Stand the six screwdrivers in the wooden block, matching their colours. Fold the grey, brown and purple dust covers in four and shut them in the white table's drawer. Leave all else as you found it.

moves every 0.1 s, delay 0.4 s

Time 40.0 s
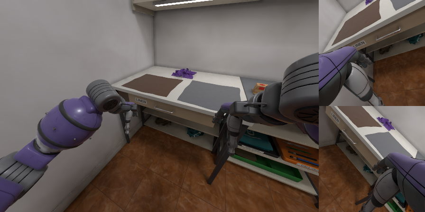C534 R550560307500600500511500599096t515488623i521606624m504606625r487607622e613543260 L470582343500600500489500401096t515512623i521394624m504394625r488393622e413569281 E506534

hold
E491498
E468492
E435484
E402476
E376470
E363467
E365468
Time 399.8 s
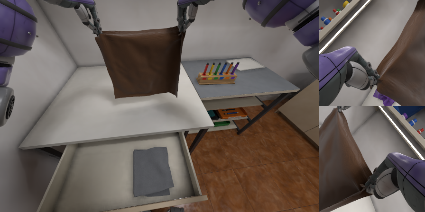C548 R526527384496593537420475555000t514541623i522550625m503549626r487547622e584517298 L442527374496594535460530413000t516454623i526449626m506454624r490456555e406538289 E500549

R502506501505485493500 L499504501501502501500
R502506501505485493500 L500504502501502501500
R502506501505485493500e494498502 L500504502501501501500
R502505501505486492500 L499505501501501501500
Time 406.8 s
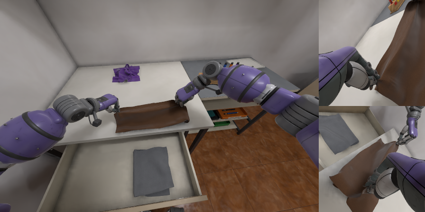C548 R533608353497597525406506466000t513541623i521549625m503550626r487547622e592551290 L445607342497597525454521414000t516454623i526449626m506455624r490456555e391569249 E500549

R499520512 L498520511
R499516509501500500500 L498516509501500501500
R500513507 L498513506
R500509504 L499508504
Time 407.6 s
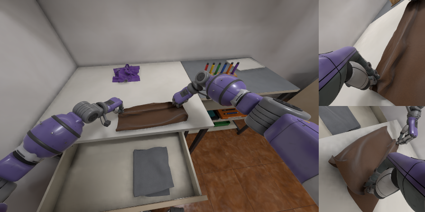C548 R531623363497596528406507467000t513541623i521549625m503550626r487547622e578558294 L444622352496596529454524415000t516454623i526449626m506455624r490456555e398577253 E500549

Rt508539476i497476487m503485491r500501500 Lt505461475i490524487m498517487
Rt506525488i498488494m502495495r499508501 Lt502478488i494512494m499505494r500502503
Rt503499498i499508499m501511498r499518502 Lt499506499i498494499m501485501r500501505
Rt503484501i500519501m501515499r499520500 Lt499523502i499487499m501479502r500502507
Rt505481502i502521500m501516499r501512499 Lt499526502i500484499m501478502
Rt503482502r501508499 Lt499521501i499485499m501485500r500501505
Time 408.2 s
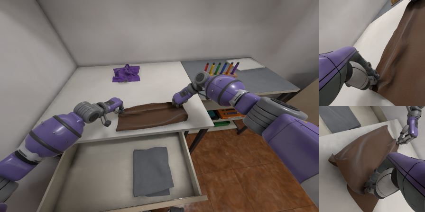C548 R531623363497596529406507467000t513541623i521549625m503550626r487547622e578558294 L444623352496596529454524415000t516454623i526449626m506455624r490456555e399577253 E500549

Rt500493501i500505500m500505500 Lt500506500i499493500m501494500r500501504
Rt500499500i500499500
hold
Lt500498500i500501500m500501500
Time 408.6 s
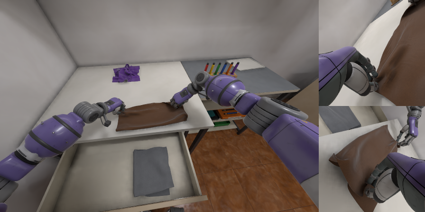C548 R532623363497596529406507467026t515527624i521568625m504567625r487566622e578558294 L444623352496596529454524415025t515474624i525434625m506434625r490459563e398577253 E500549

Lt500499500
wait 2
R502494501 L500492501
R503487503 L499484502500501500500t500503500i500497500m500496500
R505480505 L499477503499502500500t500505500i500495500m500495500
R505477504499501500500t500497500i500503500m500503500r500503500 L499475505497504500500
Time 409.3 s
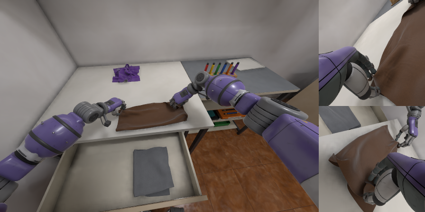C548 R532623363497596529406507467031t515524624i521569625m504569625r487570622e578558294 L444623352496596529454524415030t515476624i524430625m507431625r490460566e398577253 E500549

R503475500496503501500t500495500i500505500m500505500r500505500e507486502 L500476508495508501500
R500477495494504501500 L502480509493512502500
R499479494493504500500 L503483508493512502500
R497484493493504500500 L503486507493510501500
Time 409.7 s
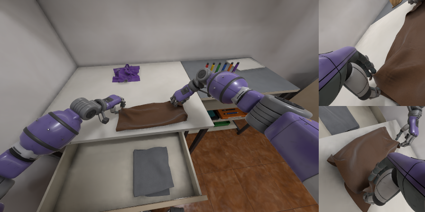C548 R533617365497596529406507467031t515524624i521569625m504570625r487570622e580554295 L444615353497596528452523416037t515479624i524427625m507427625r490460566e396572256 E500549

R497487494494504501500 L502489506495508501500
R498491496496503501500 L501492504497505500500
R500495498 L501496502498502500500
R500498499499500500500
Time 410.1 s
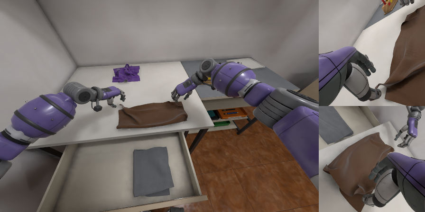C548 R533607363498598520404504472040t515519624i521574625m504574625r487575622e582550296 L444607356498598519438514423040t515481624i524425625m507426625r490460566e396566265 E500549

R500500500
hold
R499501500500501500500
R494504497502503500500
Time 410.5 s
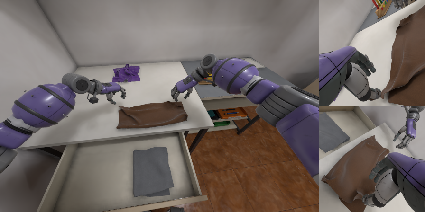C548 R533604361498599516403502475040t515519624i521574625m504574625r487575622e583549296 L445604358499599515433510426040t515481624i524425625m507426625r490460566e398564268 E500549

R488508494504505501500
R482512491505507502500
R478514489506509503500
R477516488507509503500e512510489
